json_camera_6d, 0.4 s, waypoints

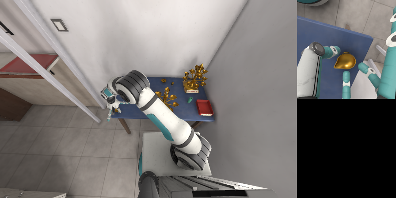R -292 97 908, 0 55 84, -75 -55 36, 55, tips 0 -35 146, 113 -36 129, 21 29 146, -21 29 147, -112 -36 130. Base. Camera 845, 0 -55 -84
{"arm": {"position": [-0.292, 0.097, 0.908], "rotation": [-0.657, 0.628, -0.417, -0.754, -0.551, 0.358], "gripper": 0.055, "thumb": [0.000, -0.035, 0.146], "index": [0.113, -0.036, 0.129], "middle": [0.021, 0.029, 0.146], "ring": [-0.021, 0.029, 0.147], "little": [-0.112, -0.036, 0.130]}, "base": [0.000, 0.000, 0.000]}

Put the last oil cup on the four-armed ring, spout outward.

{"arm": {"position": [-0.292, 0.098, 0.910], "rotation": [-0.657, 0.628, -0.417, -0.754, -0.550, 0.359], "gripper": 0.041, "thumb": [0.000, -0.026, 0.146], "index": [0.113, -0.036, 0.130], "middle": [0.018, 0.024, 0.146], "ring": [-0.016, 0.022, 0.147], "little": [-0.113, -0.036, 0.130]}, "base": [0.000, 0.000, 0.000]}
